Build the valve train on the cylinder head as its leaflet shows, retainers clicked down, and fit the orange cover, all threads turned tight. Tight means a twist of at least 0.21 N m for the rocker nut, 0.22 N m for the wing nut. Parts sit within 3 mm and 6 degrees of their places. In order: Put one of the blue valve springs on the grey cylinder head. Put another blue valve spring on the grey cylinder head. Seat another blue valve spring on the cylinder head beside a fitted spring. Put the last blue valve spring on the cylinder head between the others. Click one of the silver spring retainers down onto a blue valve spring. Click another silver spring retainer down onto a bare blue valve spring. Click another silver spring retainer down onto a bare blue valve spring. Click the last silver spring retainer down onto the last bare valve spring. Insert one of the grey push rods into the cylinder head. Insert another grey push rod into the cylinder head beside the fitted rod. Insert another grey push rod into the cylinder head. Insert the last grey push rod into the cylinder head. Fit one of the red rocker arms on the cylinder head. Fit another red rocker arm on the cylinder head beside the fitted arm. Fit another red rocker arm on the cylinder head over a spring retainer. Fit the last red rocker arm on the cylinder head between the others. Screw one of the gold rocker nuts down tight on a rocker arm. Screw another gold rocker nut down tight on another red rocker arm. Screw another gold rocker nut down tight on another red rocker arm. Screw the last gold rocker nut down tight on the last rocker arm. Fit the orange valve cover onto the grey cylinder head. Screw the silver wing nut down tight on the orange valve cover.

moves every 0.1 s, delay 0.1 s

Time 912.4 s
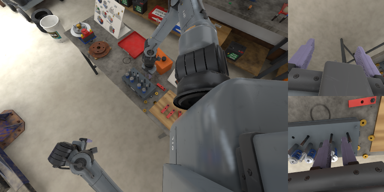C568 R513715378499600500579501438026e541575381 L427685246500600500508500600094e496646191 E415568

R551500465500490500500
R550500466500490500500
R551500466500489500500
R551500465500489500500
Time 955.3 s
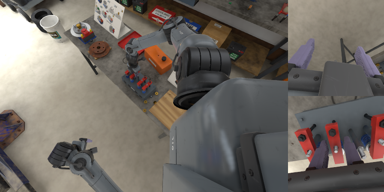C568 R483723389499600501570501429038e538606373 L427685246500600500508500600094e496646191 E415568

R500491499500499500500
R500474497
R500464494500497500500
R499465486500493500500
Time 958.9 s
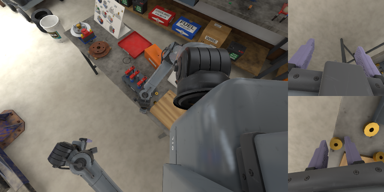C568 R504755322500600500537500593038e541627358 L427685246500600500508500600094e496646191 E415568

hold
hold
hold
R500498501500499500500
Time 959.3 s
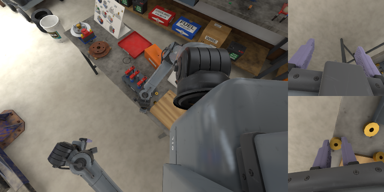C568 R504755322500600500537500593026e541627358 L427685246500600500508500600094e496646191 E415568

R501484504500497500500
R501468510500494500500
R502457521500484500500
R503453530500474500500
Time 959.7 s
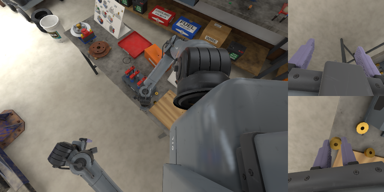C568 R504745325500600500529500596025e541622363 L427685246500600500508500600094e496646191 E415568

R503451534500466500500
R504451535499460500500
R504453536499456500500
R504458537500454500500
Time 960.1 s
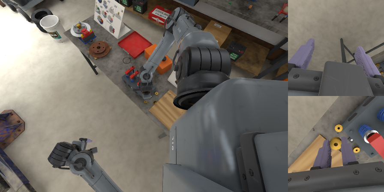C568 R506723340499600500474500597025e541599376 L427685246500600500508500600094e496646191 E415568

R504467540500452500500
R504478542500453500500
R503491537500464500500
R503501527500477500500
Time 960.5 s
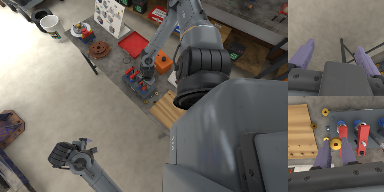C568 R507710358499600500417499556025e541578381 L427685246500600500508500600094e496646191 E415568

R502504514500489500500
R500504505501497500500
R500503500
R500501499500500500500
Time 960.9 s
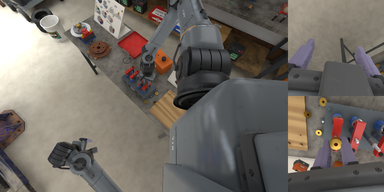C568 R508712364500600500410499543025e541576381 L427685246500600500508500600094e496646191 E415568

hold
hold
R500503501500500499500
R501506502
R501507501
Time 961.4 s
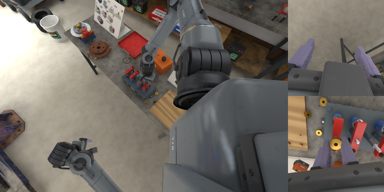C568 R508712364500600500410500543025e541577381 L427685246500600500508500600094e496646191 E415568

R501508500
R500508499
R500506500
R500503500
